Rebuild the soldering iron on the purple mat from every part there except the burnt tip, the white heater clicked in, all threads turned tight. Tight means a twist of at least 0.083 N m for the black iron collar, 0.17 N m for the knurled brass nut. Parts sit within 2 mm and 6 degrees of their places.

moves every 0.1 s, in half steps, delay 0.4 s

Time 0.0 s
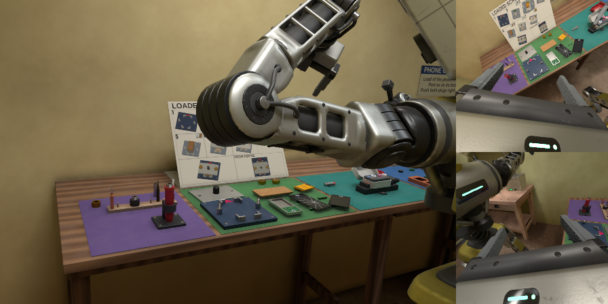C514 R597543502436523426423492564110e680578517 L534511458484561578589543484110e504517370

hold
R500494500 L500494500
R500480500e499482502 L500480500e501480498
R500464500e500464500 L500464500e500464500
R500456500e501456498 L500456500e499456502
R500462500e501458498 L500462500e497462503
R500474500e503470497 L500474500e496474505
R500488500 L500488500
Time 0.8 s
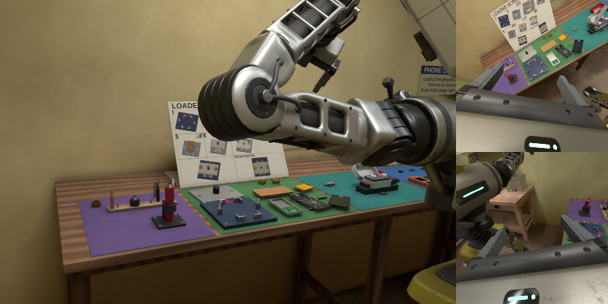C514 R597540502437523426423492564110e680576517 L534508458484561578589543484110e504515369

hold
R500500500
hold
hold
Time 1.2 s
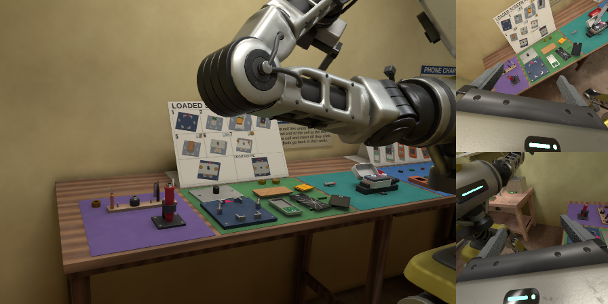C514 R597533502436524426423492564110e680568517 L534500458484561578589543484110e504507370

B500500501
B500500506
B500500514
B500500523
B500500532
R498500499 B500500541
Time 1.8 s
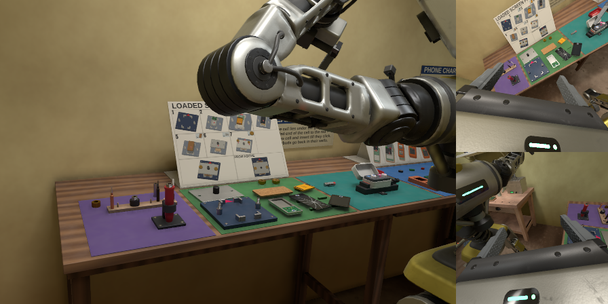C514 R597533502437524426423492564110e680568517 L534500458484561578589543484110e504507369

B500500549
L500500497 B500500556
B500500563
B500500569
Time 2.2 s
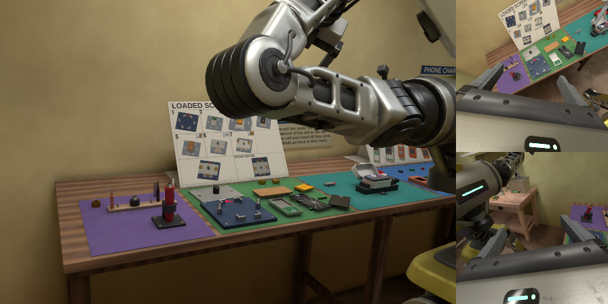C514 R593533501441523423419492559110e674568521 L532500453479561577590543490110e507507362

B500500573
B500500577
B500500580
B500500582
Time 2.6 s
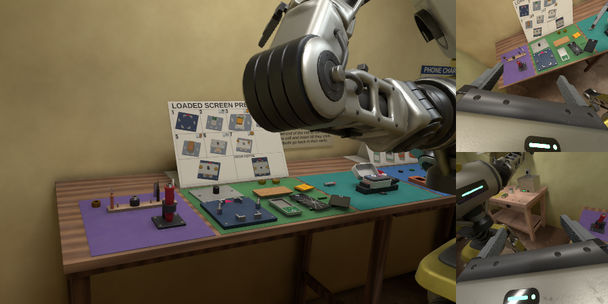C514 R580533495455523414411492545110e658568528 L529500438467561572590543505110e519507345

R498500499 B500500583
B500500583
B500500582
B500500580
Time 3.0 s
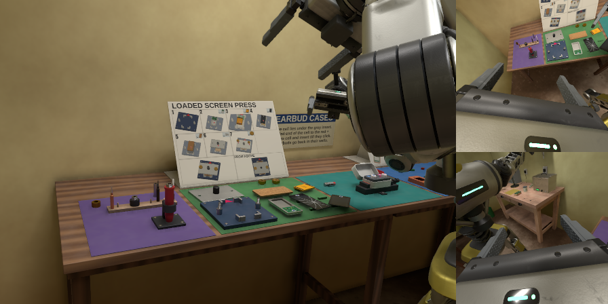C514 R565533484476523406403492523110e633568534 L528500417451561563587543525110e540507324

B500500577
B500500573
B500500568
B500500562
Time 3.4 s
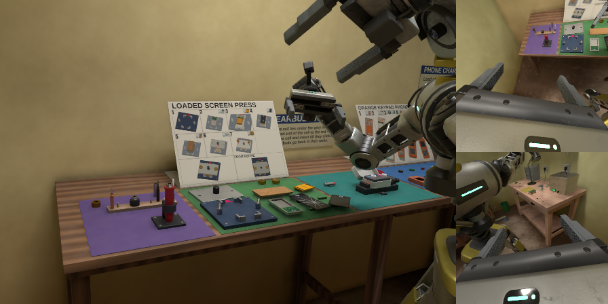C514 R552533469499523403400492499110e606568534 L533500394437561549578543546110e567507308

R500500503 B500500555
B500500548
B500500540
B500500532
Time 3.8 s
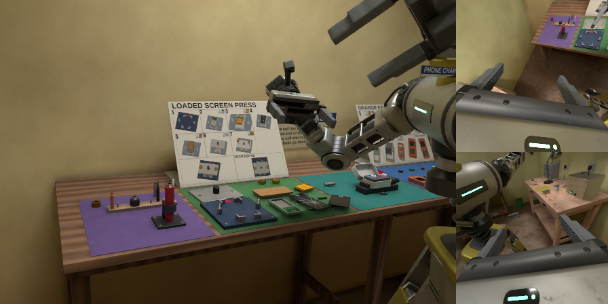C514 R544533453521524405403492477110e582568528 L542500376428561534566543562110e594507299

L499500502 B500500523
B500500514
R502500501 L499500502 B501500505
B507500499
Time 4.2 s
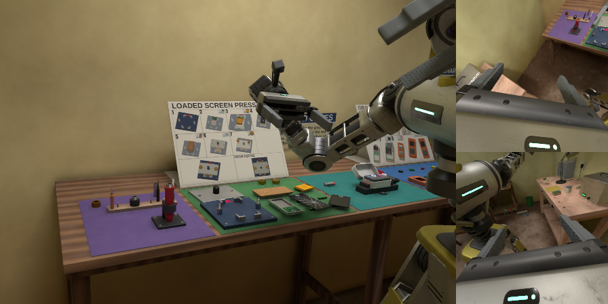C514 R541533442535523409408492463110e567568522 L550500365424561523556543571110e613507296

R499500502 B517500495
B528500492
B539500489
B549499486
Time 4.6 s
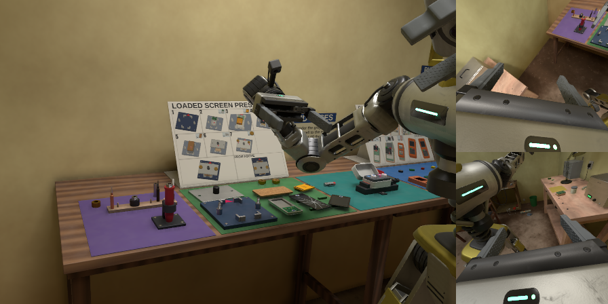C514 R540533438539524411409492458110e563568519 L552500362423561519553543573110e619507296

B556499484
B562499483
B565499482
B567499481
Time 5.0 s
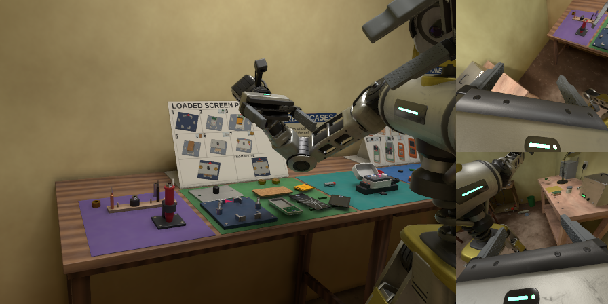C514 R530533440537524410408492461110e554568520 L540500363423561521554543572110e605507296

B566499481
B564499482
B560499484
B554499485
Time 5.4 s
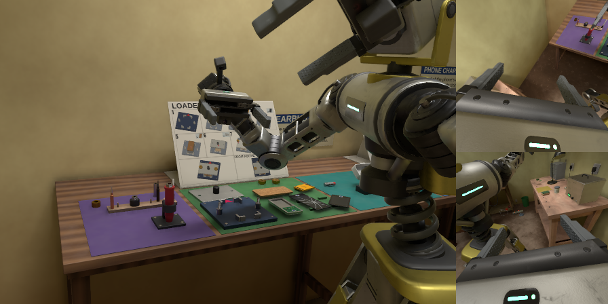C514 R505533444532524408407492465110e533568523 L511500367425561525558543569110e573507297

B545499487
B535500490
B525500493
B514500496
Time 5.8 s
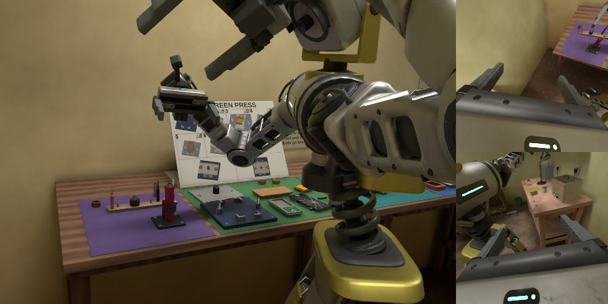C514 R478533450527524407405492470110e511568528 L480500373426561529561543566110e539507299

B505500497
B500500491
B499500481
B500500470
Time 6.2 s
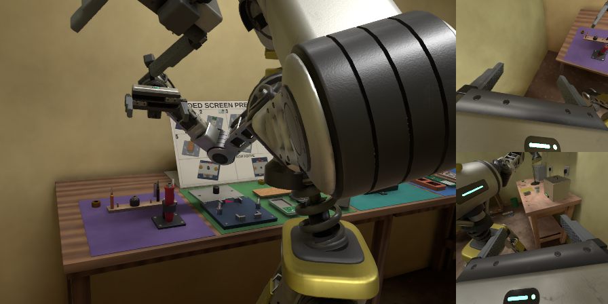C514 R463533454524523406404492473110e498568531 L462500377427561531564543564110e518507301

B500500460
R502500501 L499500502 B500500451
B500500443
B501500435
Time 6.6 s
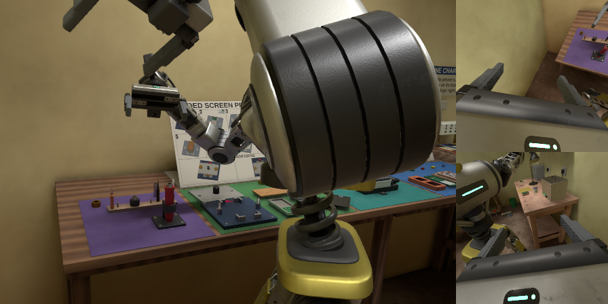C514 R463533456521524405403492476110e500568532 L460500379428561533565543562110e514507302

R499500502 L499500502 B501500429
B500500425
B500500422
B500500419
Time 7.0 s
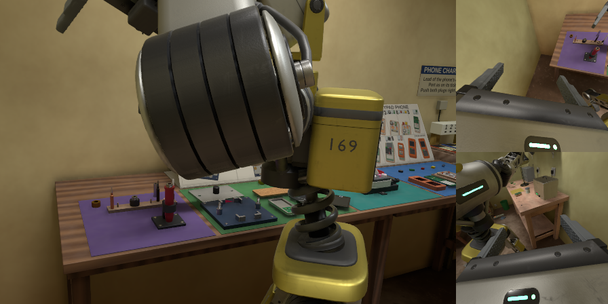C514 R468533467508524403401492490110e515568536 L454500391433561543573543552110e497506307

B500500419
B500500421
B500500423
B500500427
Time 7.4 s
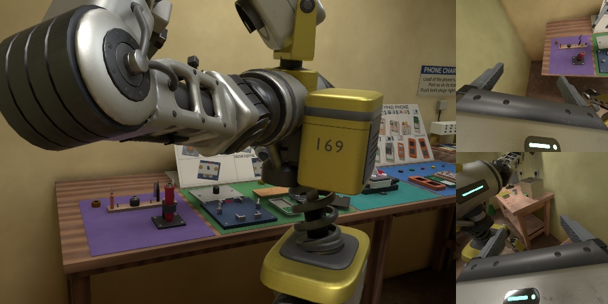C514 R478533482486523404401492512110e539568539 L448500410444561557583543535110e471506319

B500500433
B500500440
B500500447
B500500456
